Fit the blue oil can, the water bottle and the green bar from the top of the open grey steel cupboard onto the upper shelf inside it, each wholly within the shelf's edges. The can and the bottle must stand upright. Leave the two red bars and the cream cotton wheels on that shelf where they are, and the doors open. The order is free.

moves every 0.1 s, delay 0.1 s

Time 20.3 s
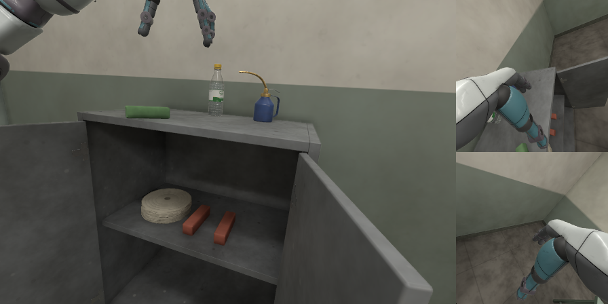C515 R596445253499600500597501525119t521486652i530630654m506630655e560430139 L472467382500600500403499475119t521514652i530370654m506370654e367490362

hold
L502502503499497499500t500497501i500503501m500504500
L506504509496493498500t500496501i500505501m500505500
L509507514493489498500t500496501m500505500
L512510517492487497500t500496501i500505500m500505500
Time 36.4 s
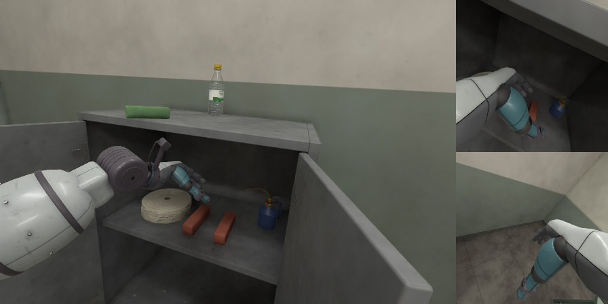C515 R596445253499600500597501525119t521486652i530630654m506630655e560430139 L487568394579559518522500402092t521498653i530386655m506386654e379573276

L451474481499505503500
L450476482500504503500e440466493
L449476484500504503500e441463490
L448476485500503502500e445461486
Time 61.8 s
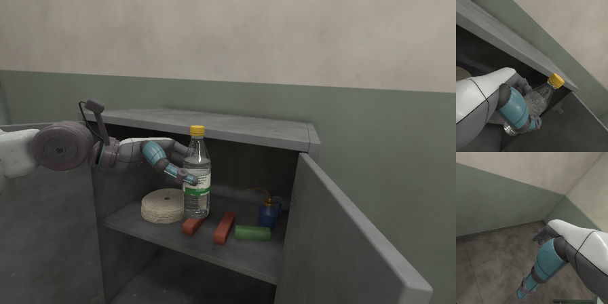C515 R596445253499600500597501525119t521486652i530630654m506630655e560430139 L491544357590537478476500403050t521478653i530408654m506406654e337543289

L538536518500495500500
L537534520500495500500
L537533522500496501500
L536533524500496501500
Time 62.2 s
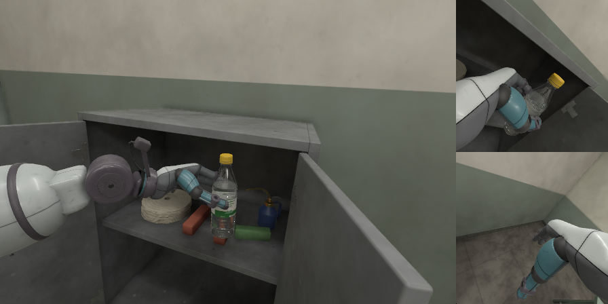C515 R596445253499600500597501525119t521486652i530630654m506630655e560430139 L508560365592537484483500402050t521478653i530408654m506406654e358560287

L535533526500496500500
L535533526500496500500
L534533527500496500500
L533534527500496501500
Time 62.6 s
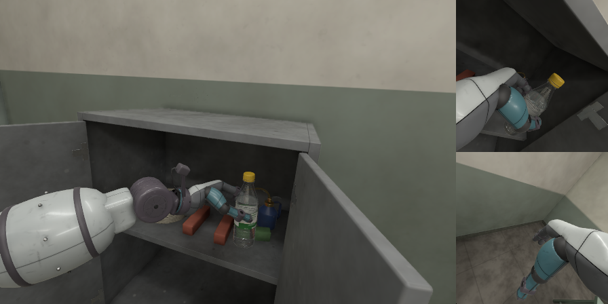C515 R596445253499600500597501525119t521486652i530630654m506630655e560430139 L524575375592537488487500401050t521478653i530408654m506406654e378569290

L530535525500496501500
L526533523
L518530517500498500500
L509523512500498500500
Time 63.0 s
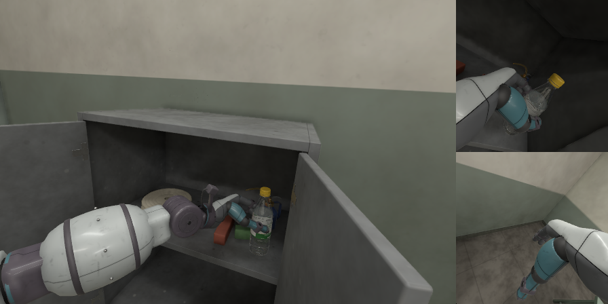C515 R596445253499600500597501525119t521486652i530630654m506630655e560430139 L537590386592538492491500400050t521478653i530408654m506406655e395572294

L502513506
hold
L499499501
hold
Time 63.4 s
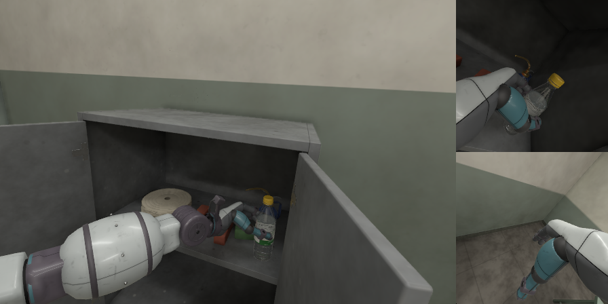C515 R596445253499600500597501525119t521486652i530630654m506630655e560431139 L540597389592537493492500400050t521478653i530408654m506406655e399573296

hold
L499502500
L499504500
L500505500
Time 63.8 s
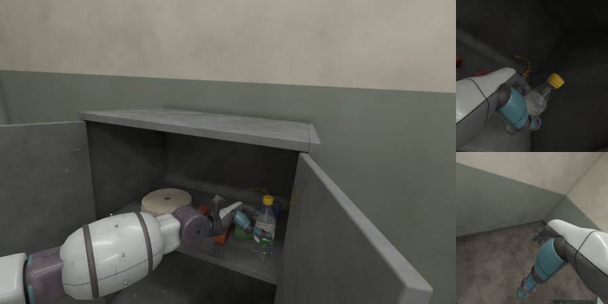C515 R596445253499600500597501525119t521486652i530630654m506630655e560431139 L540597389592538493493500400050t521478653i530408654m506406655e399573296

L500504500t504481497m500507498
L500505500
L499505500
L499505500
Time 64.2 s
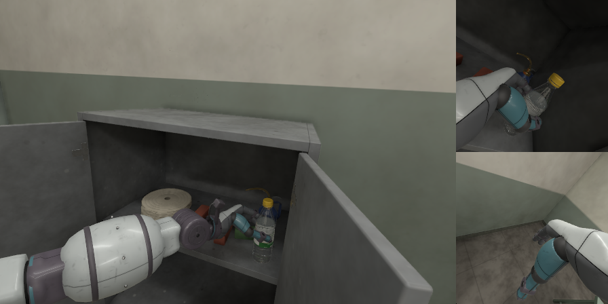C515 R596445253499600500597501525119t521486652i530630654m506630655e560431139 L540599389592538493493500400050t522478653i530408654m506407654e399573296

L499499500
hold
hold
hold
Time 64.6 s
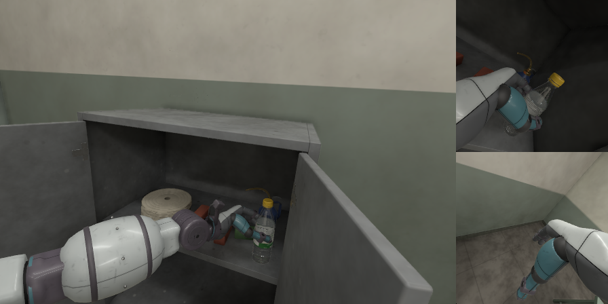C515 R596445253499600500597501525119t521486652i530630654m506630655e560431139 L540600389592538493493500400050t523478653i530408654m506407654e399573296

hold
L500499500t501480497
Lt500489498i500507499m500504499
L499499500t500499500i500501500m500501500
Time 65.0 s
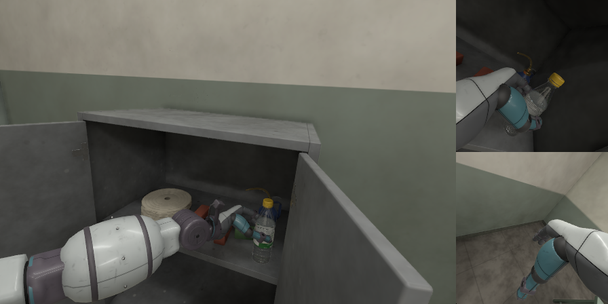C515 R596445253499600500597501525119t521486652i530630654m506630655e560431139 L540600389592538493493500400050t523478653i530408654m506407654e399573296

Lt501501500i500499500m500499500
L498499500
Lt501500500i500499500m500499500
Li500499500m500499500
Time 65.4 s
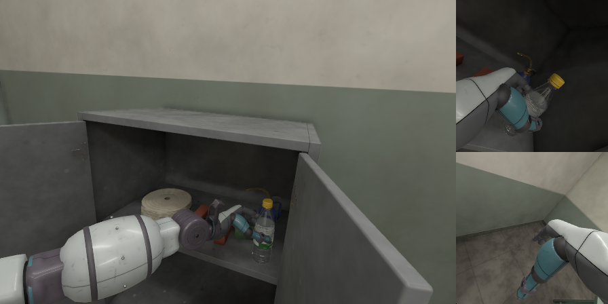C515 R596445253499600500597501525119t521486652i530630654m506630655e560431139 L540599389592538493493500400055t522481653i530406655m506405654e399573296

L499499500t501503500i500496500m500496500
L498499500t501507500i500490500m500491500
L497499500t500511500i500488500m500489500
L497500500t499510500i500489500m500490500
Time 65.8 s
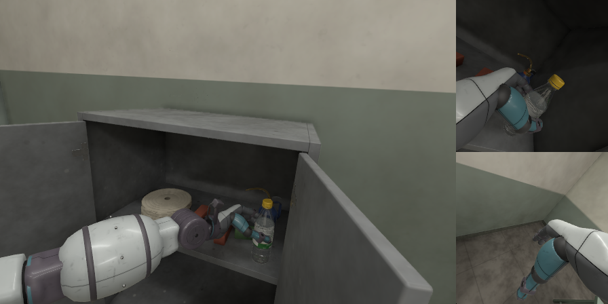C515 R596445253499600500597501525119t521486652i530630654m506630655e560431139 L539599389592537493493500400063t523484653i530401655m506400654e398572296

L495499501t499506500i500494500
L490497501t499502500
L481496499500501500500
L470496497500502500500
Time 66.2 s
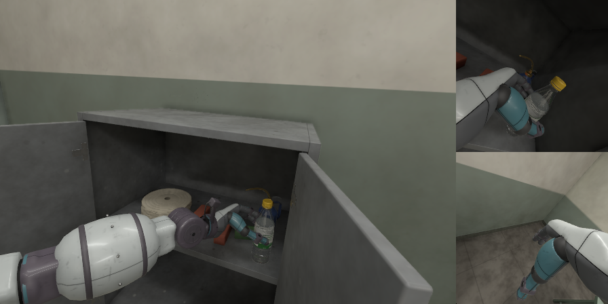C515 R596445253499600500597501525119t521486652i530630654m506630655e560431139 L537598389592538493493500400082t522494653i530391655m506391654e396572296

L463499489500503500500
L464502475500504499500
L467503464500505499500
L470502459500505500500
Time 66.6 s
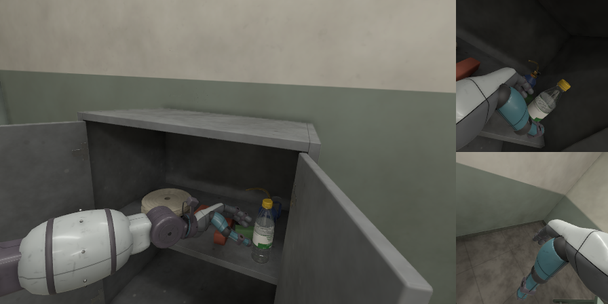C515 R596445253499600500597501525119t521486652i530630654m506630655e560431139 L523598384592538490489500401082t522494653i530391655m506391654e379567296

R500500500 L472499459500504500500
L473498461500503500500
L476497467
L481497474500502499500
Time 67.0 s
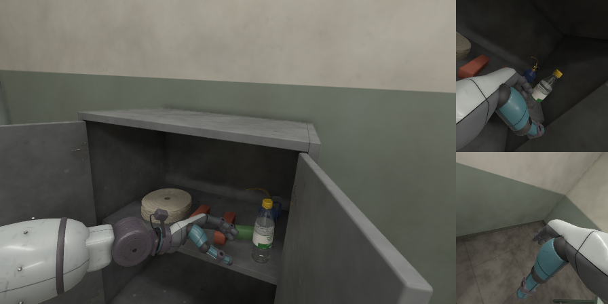C515 R596445253499600500597501525119t521486652i530630654m506630655e560431139 L510598367591538485484500401082t522494653i530391655m506391654e363563286

L487498483
L494500492
hold
hold
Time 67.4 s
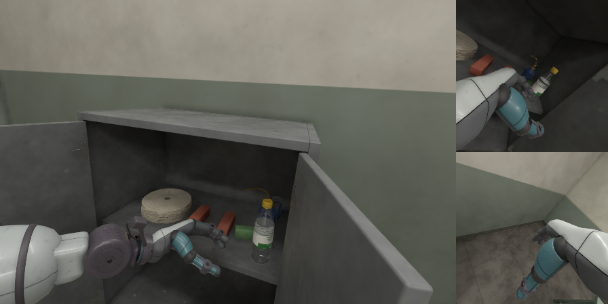C515 R596445253499600500597501525119t521486652i530630654m506630655e560431139 L504597359591538484483500401082t522494653i530391655m506391654e356560281

hold
hold
hold
hold
